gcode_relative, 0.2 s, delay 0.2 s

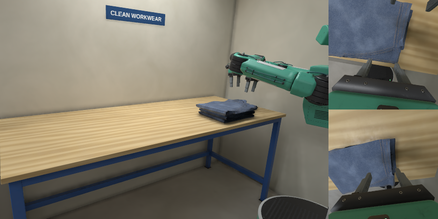R 658 -203 1008, -11 4 -99, -24 -97 -2, 71. L 514 -130 999, 13 -1 -99, -25 -97 -2, 66. Base. Camera -56 1472 1248, 62 -74 -25, -76 -65 5

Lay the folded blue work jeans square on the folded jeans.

T1 G91 G1 X6.4 Y14.3 Z18.7 A-0.8 B-0.6 C0.0 S70.6
T2 G91 G1 X12.5 Y39.1 Z17.5 A0.2 B0.7 C0.1 S66.1
